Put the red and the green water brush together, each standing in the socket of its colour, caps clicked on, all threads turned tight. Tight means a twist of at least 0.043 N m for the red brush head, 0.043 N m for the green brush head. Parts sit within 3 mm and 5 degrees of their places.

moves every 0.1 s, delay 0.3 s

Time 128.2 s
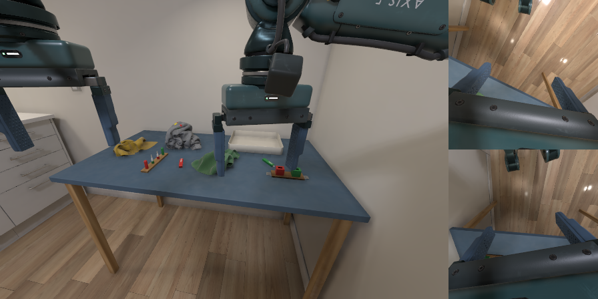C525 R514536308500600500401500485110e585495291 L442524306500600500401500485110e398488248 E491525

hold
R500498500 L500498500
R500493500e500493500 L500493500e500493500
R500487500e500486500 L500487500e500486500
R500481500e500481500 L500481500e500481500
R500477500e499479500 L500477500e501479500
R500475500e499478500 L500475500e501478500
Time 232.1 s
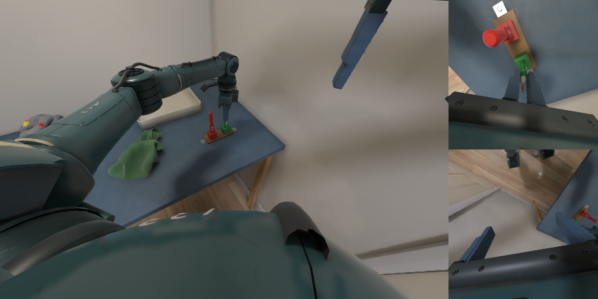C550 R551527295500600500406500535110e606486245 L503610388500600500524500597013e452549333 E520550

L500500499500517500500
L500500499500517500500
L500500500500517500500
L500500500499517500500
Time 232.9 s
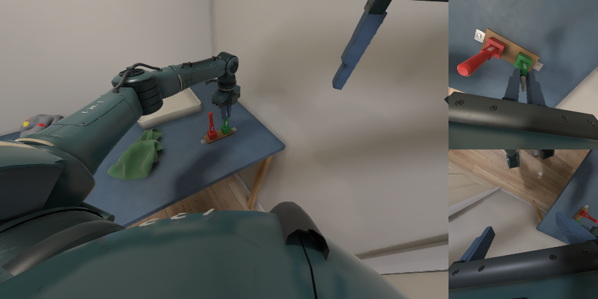C550 R551527295500600500406500535110e606486245 L503610388500600500572500569013e453549333 E520550

L500500499500515500500
L500500499499510500500
L500500500499507500500
L500500500501498500500
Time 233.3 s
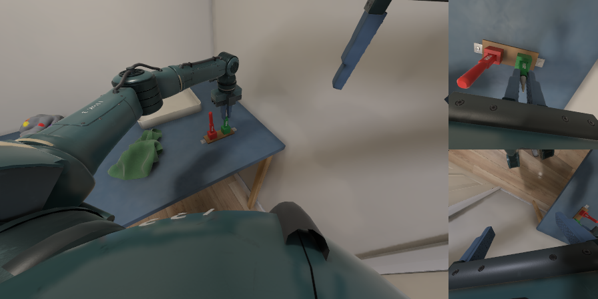C550 R551527295500600500406500535110e606486245 L503610388500600500587500548013e453549333 E520550

hold
L500500500500498500500
hold
hold
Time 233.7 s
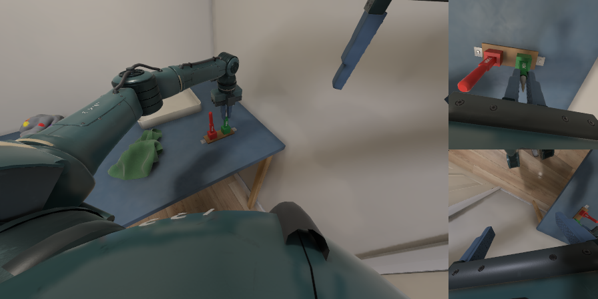C550 R551527295500600500406500535110e606486245 L503610388500600501591500542013e452549333 E520550

L500500500500498500500
L500500500500496500513
L500500500500496500500
hold
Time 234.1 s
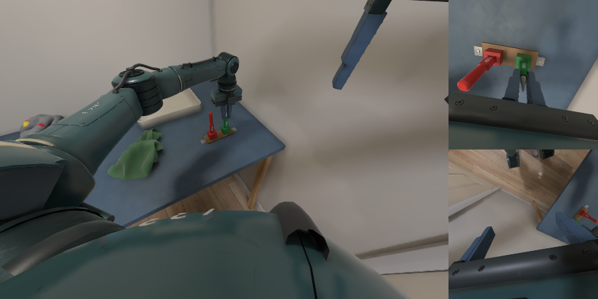C550 R551527295500600500406500535110e606486245 L503610388500600500590500543013e452549333 E520550

L500500500500500500500
hold
hold
hold
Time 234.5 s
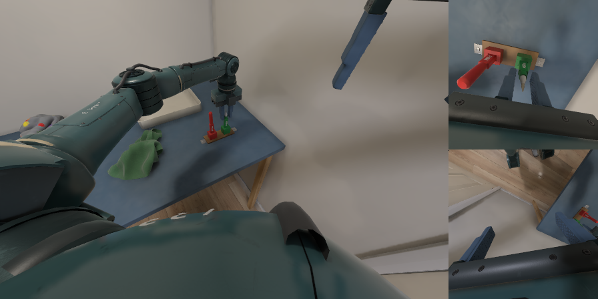C550 R551527295500600500406500535110e606486245 L503610388500600500588500547026e453549333 E520550

hold
hold
hold
hold
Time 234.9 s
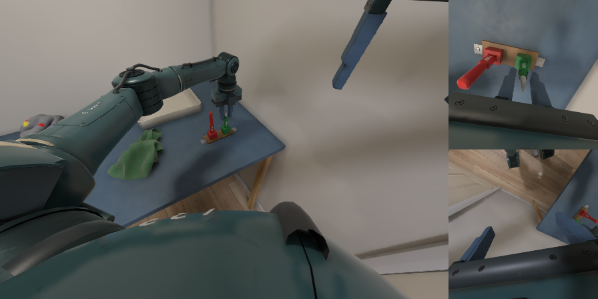C550 R551527295500600500406500535110e606486245 L503610388500600500589500546026e453549333 E520550

hold
L500500500500500500480
hold
hold
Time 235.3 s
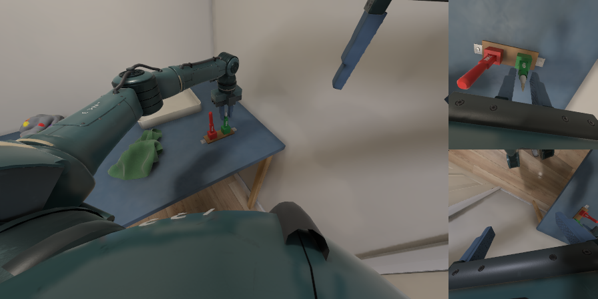C550 R551527295500600500406500535110e606486245 L503610388500600500589500546026e453549333 E520550

hold
L500500500500501500500
L500500500500504500500
L500500500500507500500
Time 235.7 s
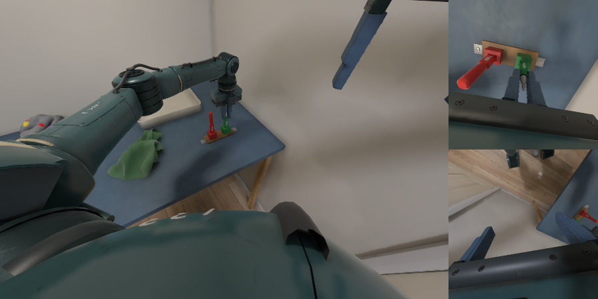C550 R551527295500600500406500535110e606486245 L503610388500600500589500546014e453549333 E520550

L500500500500508500500
L500500500500507500500
hold
hold
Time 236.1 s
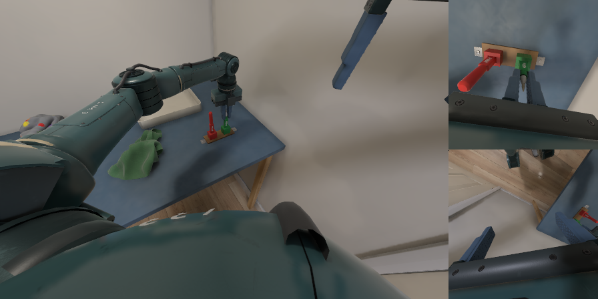C550 R551527295500600500406500535110e606486245 L503610388500600500592500540013e453549333 E520550

L500500500500501500500
hold
hold
L500500500500495500500
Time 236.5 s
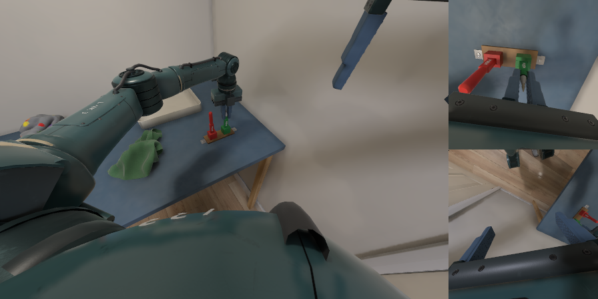C550 R551527295500600500406500535110e606486245 L503610388500600500593500536013e452549333 E520550

L500500500500491500513
L500500500500494500500
hold
hold
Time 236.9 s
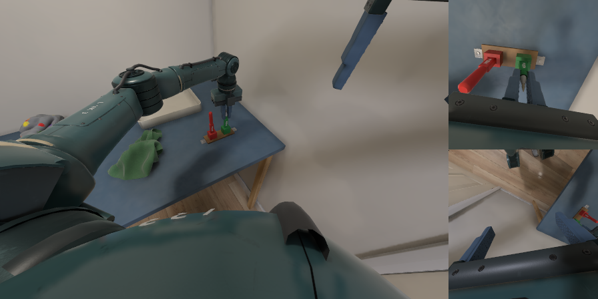C550 R551527295500600500406500535110e606486245 L503610388500600500592500540013e452549333 E520550

hold
hold
hold
hold
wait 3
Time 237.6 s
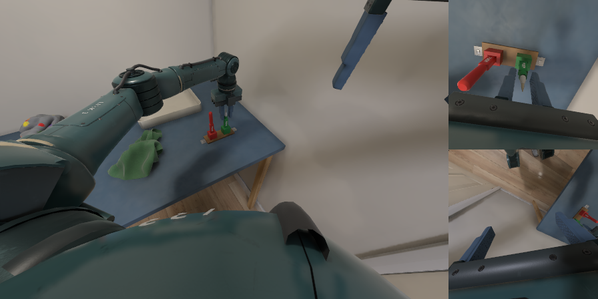C550 R551527295500600500406500535110e606486245 L503610388500600500590500543026e453549333 E520550

L500493500
L500484500
L499470500
L496460499500499500503
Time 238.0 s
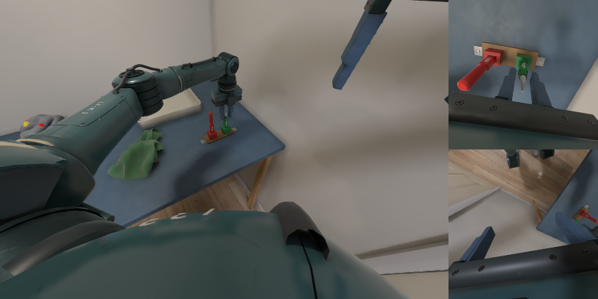C550 R551527295500600500406500535110e606486245 L503610388500600500590500543026e453549333 E520550

L482460493500497500500e474481502
L466467486500496500500e454483499
L455477482499496500500
L451486479499496500500
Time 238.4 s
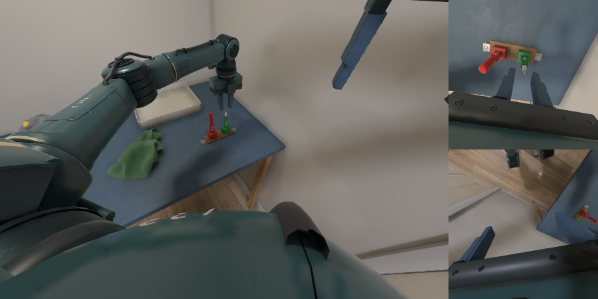C550 R551527295500600500406500535110e606486245 L503598388500600501590500543029e450544333 E520550

L449490478499496500500
L448493478499496500500
L447495479499496500500
L447497478499496500500
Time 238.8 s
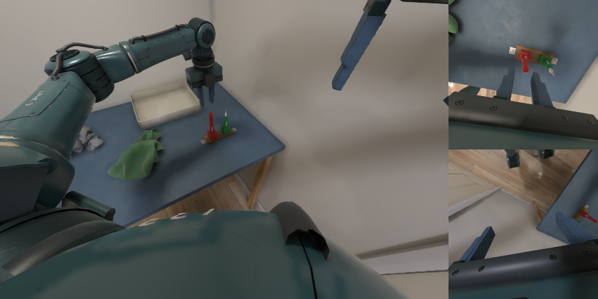C550 R551528295500600500406500535110e606486245 L482587379500600501587500549029e428539331 E520550

L448499478499496500500
L448500478500496500500
L447500478500496500500
L448501479499496500500
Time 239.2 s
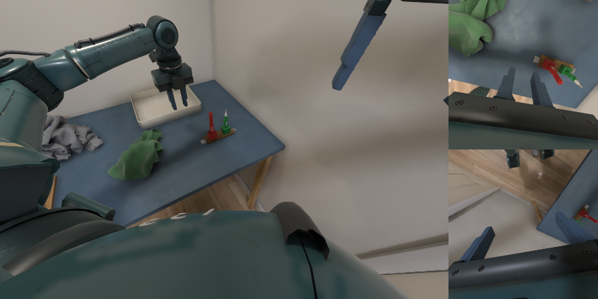C550 R551528295500600500406500535110e606486245 L462584371500600501584500554029e406539322 E520550

L448502479499497500500
L448502479500497500500
L447503478500496500500
L449504478499496500500
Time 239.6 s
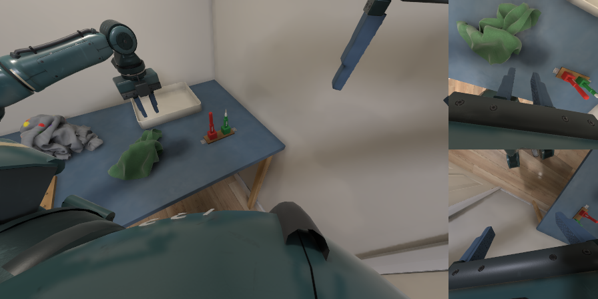C550 R551527295500600500406500535110e606486245 L436585361500600501580500560029e388539306 E520550

L449506479499496501500
L448507479500496501500e485496461
L448507479500496500500e487498461
L448508478500496500500e491498464
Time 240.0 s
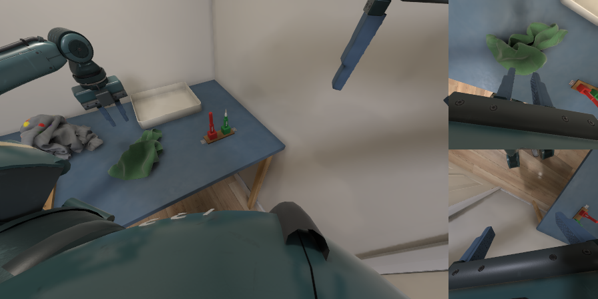C550 R551528295500600500406500535110e606486245 L413586351500600500577500564029e377537288 E520550

L448510478500497500500e494497468
L449511478500497501500
L449512479500496501500
L450514479500496500500
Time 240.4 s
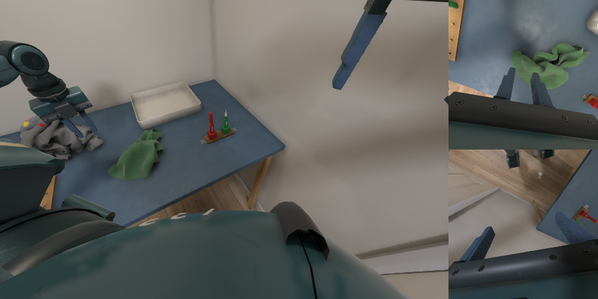C550 R551527295500600500406500535110e606486245 L390590342500600500573500568029e371535271 E520550

L451516479500496500500
L452518480500496501500
L452522480499496501500e500503491
L455527481500497500500
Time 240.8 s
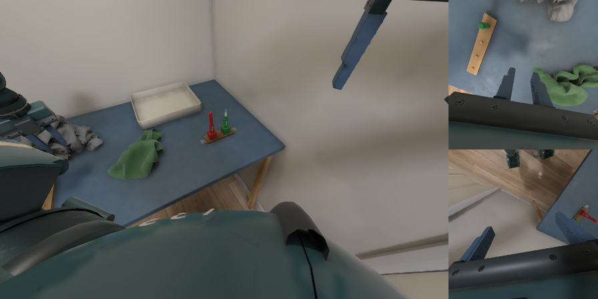C550 R551527295500600500406500535110e606486245 L368596333500600500569499572029e370534259 E520550

L463531484500497500500
L472532488500497501500
L484527494500498501500
L493518498
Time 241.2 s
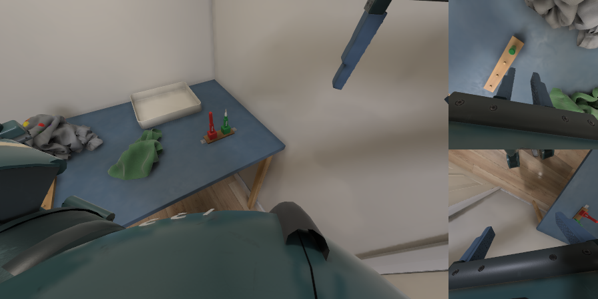C550 R551527295500600500406500535110e606486245 L348607325501600500565499576029e370534255 E520550

L499509499
hold
L500500500
hold
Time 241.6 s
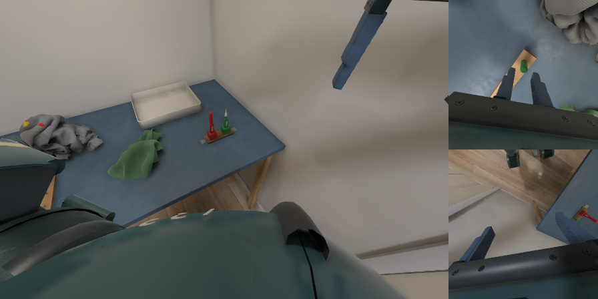C550 R551527295500600500406500535110e606486245 L342616323500600500563500578029e370536258 E520550

hold
L500504501
L499510502
L499519502
L500524502
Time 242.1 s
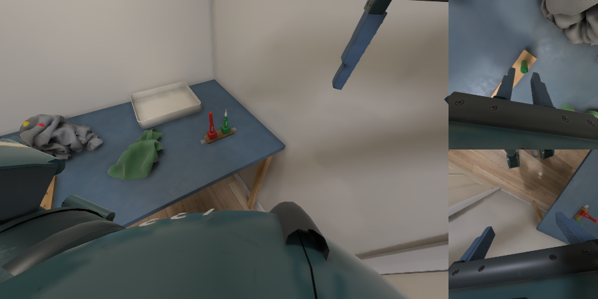C550 R551527295500600500406500535110e606486245 L342617323500600500563500578029e370536258 E520550

L500520501
L500513500
L500506499
L500502500
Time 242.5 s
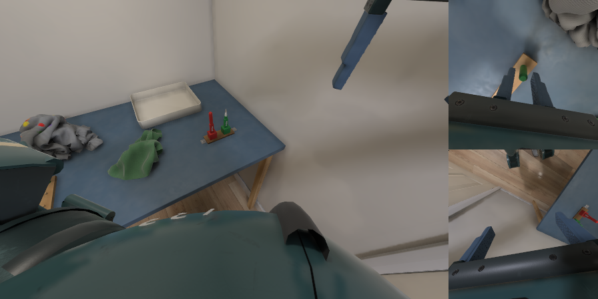C550 R551527295500600500406500535110e606486245 L341625323500600500563500578029e370537262 E520550

hold
L500500500500500500471
hold
hold
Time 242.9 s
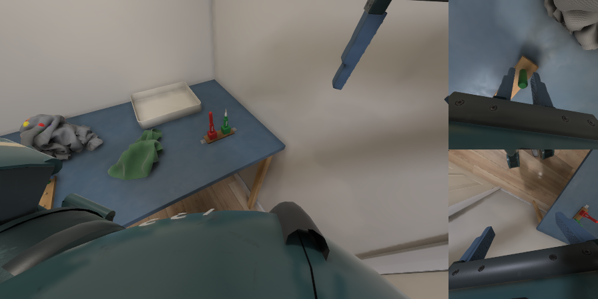C550 R551527295500600500406500535110e606486245 L341628323500600500563500578029e370538264 E520550

hold
hold
hold
hold
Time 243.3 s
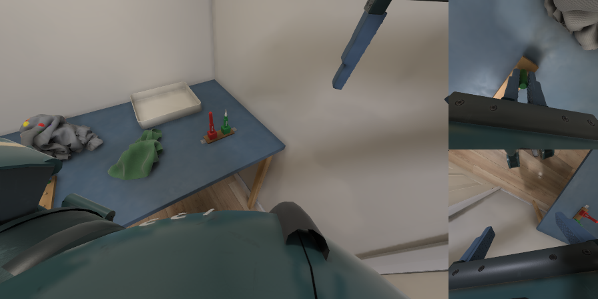C550 R551527295500600500406500535110e606486245 L341628324500600500563500578015e370538264 E520550

hold
L500493500
L502484501
L508472503
L515462506e499497485
L526460511
L536463515
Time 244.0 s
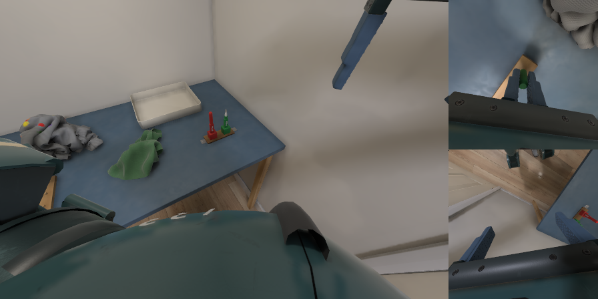C550 R551527295500600500406500535110e606486245 L342625324500600500563500578015e370537262 E520550

L543469518
L547475520
L550479522
L550482521
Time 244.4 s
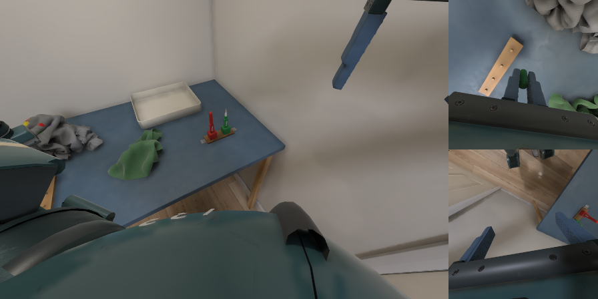C550 R551527295500600500406500535110e606486245 L352608328499600500563500578015e370535257 E520550

L551485521
L551487522
L552489522
L553490522500500499500
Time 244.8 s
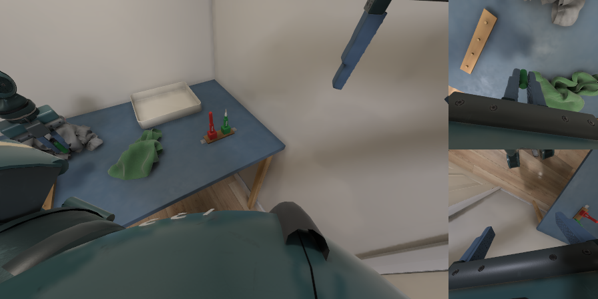C550 R551527295500600500406500535110e606486245 L374598336499600500563501578015e370534262 E520550

L552491521
L552492522
L552494522
L553494522
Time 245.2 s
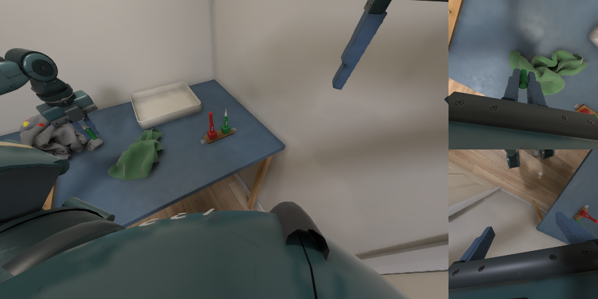C550 R551527295500600500406500535110e606486245 L396593345499600500563501578015e372535274 E520550

L553495521
L553496522e524501541
L553497522e528500540
L552497522e532500539
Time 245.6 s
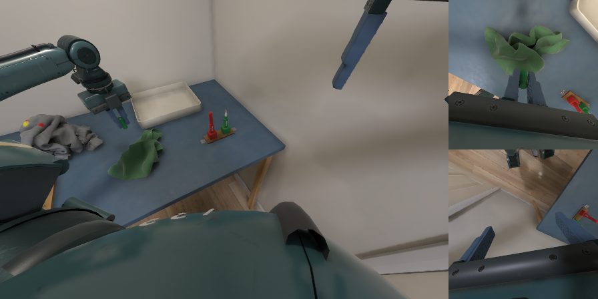C550 R551527295500600500406500535110e606486245 L420589355500600500563500578015e379538292 E520550

L552498521
L552499522
L552500522
L553501521
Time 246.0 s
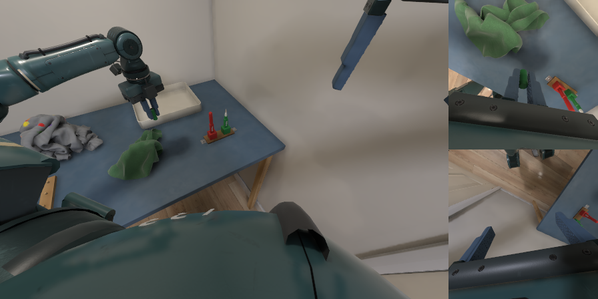C550 R551527295500600500406500535110e606486245 L443588364500600499563501578015e391538310 E520550

L553502521
L553503522501500500500
L552504522e553498519
L551505521e555496515
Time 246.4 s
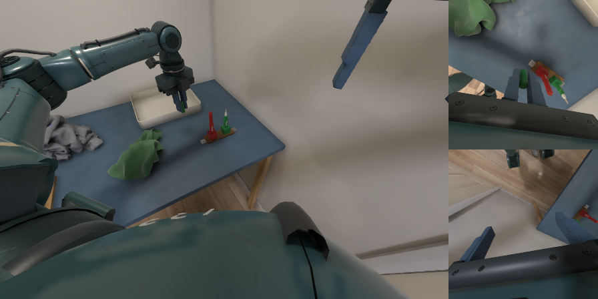C550 R551527295500600500406500535110e606486245 L466587373500600499563501578015e410539324 E520550

L548507520
L543509518
L529511512
L515510507
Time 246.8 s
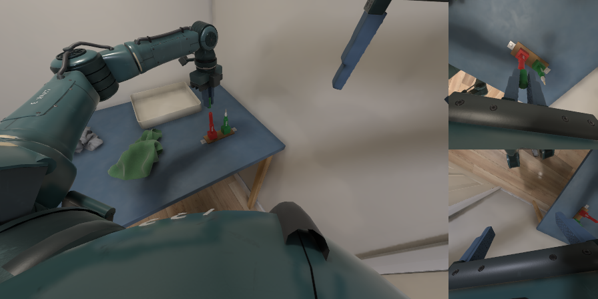C550 R551527295500600500406500535110e606486245 L489589382500600499563501578015e434539332 E520550

L505506504
hold
L500500500
hold
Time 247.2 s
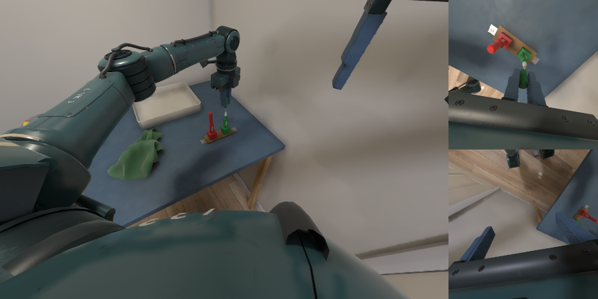C550 R551527295500600500406500535110e605486245 L503594388500600499563501578015e451540334 E520550

L499501500
L499506500
L498512500
L498519500
L499522500
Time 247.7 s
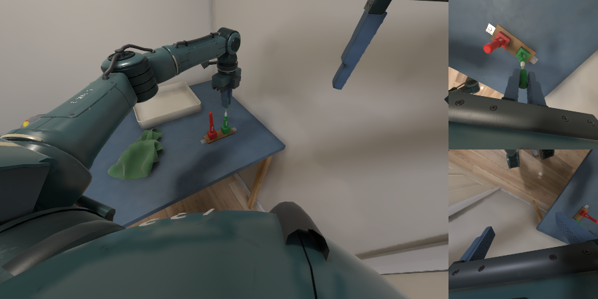C550 R551527295500600500406500535110e606486245 L503594388500600500563500578015e452541334 E520550

L500518500
L500511500
L500505500
hold
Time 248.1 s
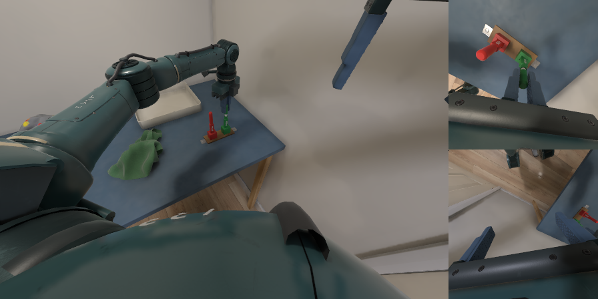C550 R551527295500600500406500535110e606486245 L503602388500600500563500578015e452544333 E520550

hold
L500501500500500500512
hold
hold
hold
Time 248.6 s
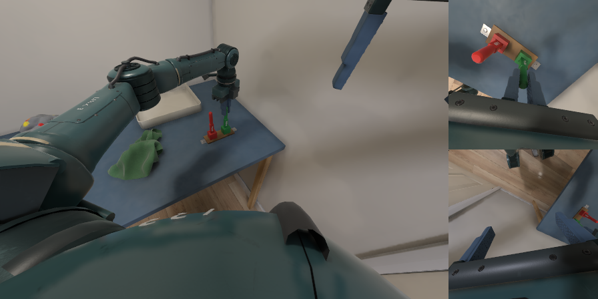C550 R551527295500600500406500535110e606486245 L503604388500600500563500578015e452546333 E520550

L500498500
L500494500
L500487499
L501480499
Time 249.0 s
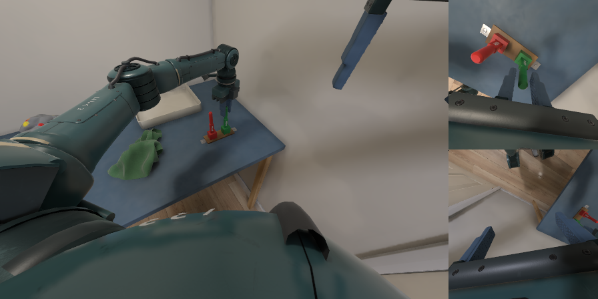C550 R551527295500600500406500535110e606486245 L503605388500600500563500578027e452546333 E520550

L501479500
L501484500
L500492500
L500497500
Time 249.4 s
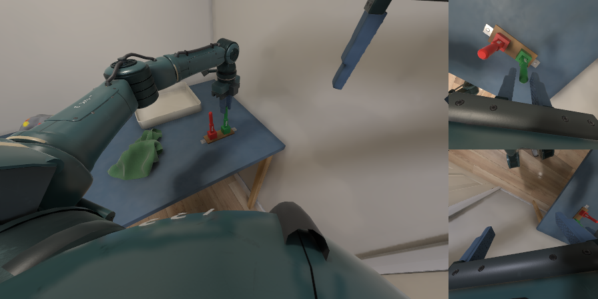C550 R551527295500600500406500535110e606486245 L503599388500600500563500578027e451544333 E520550

hold
L500500500500500500474
hold
hold
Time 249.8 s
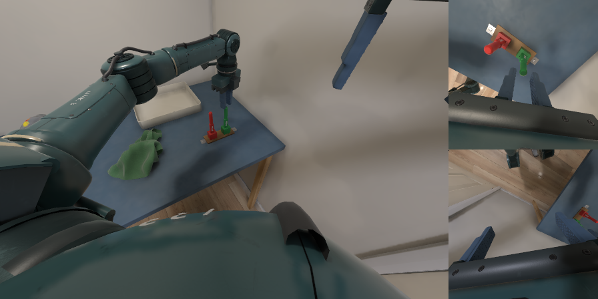C550 R551527295500600500406500535110e606486245 L503595388500600500563500578027e451542334 E520550

hold
hold
hold
hold
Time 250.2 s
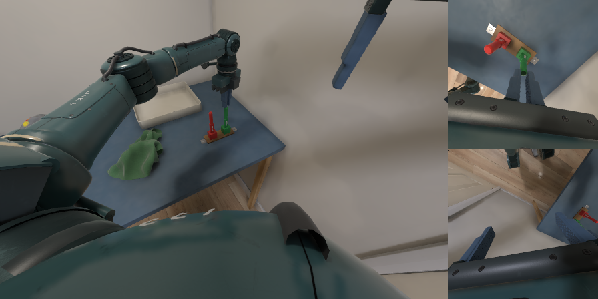C550 R551527295500600500406500535110e606486245 L503595388500600500563500578006e451542334 E520550

L501503500
L501505500
L500506500
L500506500
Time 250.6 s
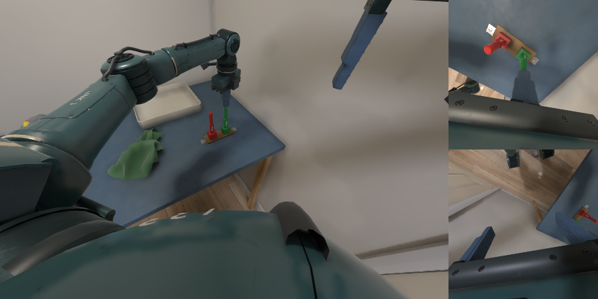C550 R551527295500600500406500535110e606486245 L503595388500600500563500578000e451542334 E520550

hold
L500505500
hold
hold
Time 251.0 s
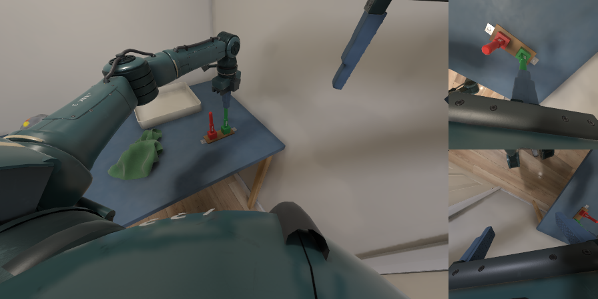C550 R551527295500600500406500535110e606486246 L503596388500600500563500578000e451543334 E520550

L499509500
L499512500
L499515500
L499517500
L499518499
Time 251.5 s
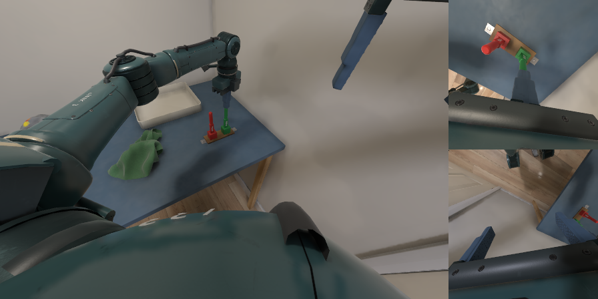C550 R551527295500600500406500535110e606486246 L504596388500600500563500578000e451543334 E520550

hold
hold
L498511500e499499500
L498502498e498497501
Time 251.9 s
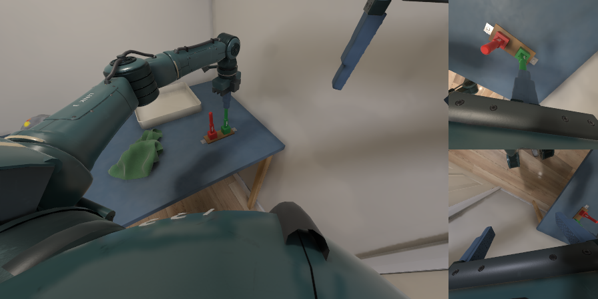C550 R551527295500600501406500535110e606486246 L504597389501600501563499578000e452543334 E520550

L495486492e487493501
L492471483500500500528e474487500
L487466473500500500500
L484472468
